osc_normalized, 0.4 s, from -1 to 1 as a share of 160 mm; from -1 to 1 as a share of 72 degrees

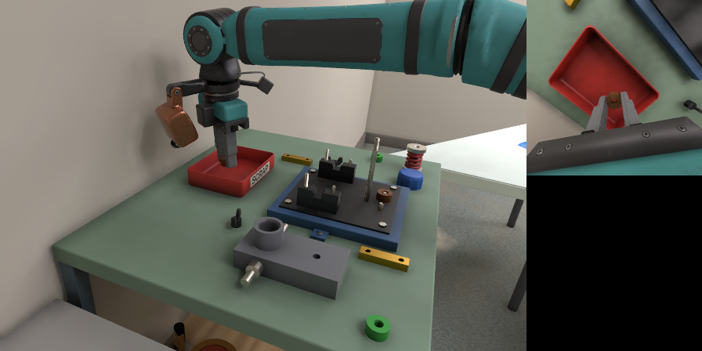R 947 120 900, -3 -9 -100, -95 31 0, 24. Camera 467 611 1190, 56 -71 -43, -77 -63 4

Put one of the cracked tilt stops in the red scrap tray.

[-0.001, 0.000, -0.137, 0.005, 0.000, -0.002, 0.78]
